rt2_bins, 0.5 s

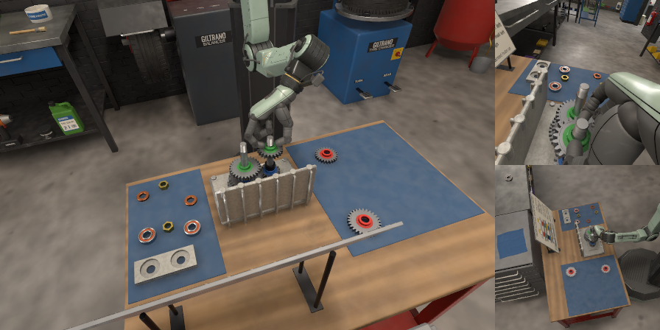R 516 140 157, 38 13 -91, 31 -95 -1, 14, tips 22 33 129, 24 77 131, 8 54 76, -13 51 67. Base. Camera 1082 241 666, -68 -20 -70, -23 97 -6

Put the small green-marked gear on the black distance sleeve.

0 128 128 98 128 128 128 255 128 128 128 128 128 128 128 128 128 128 128 128 128 128 128
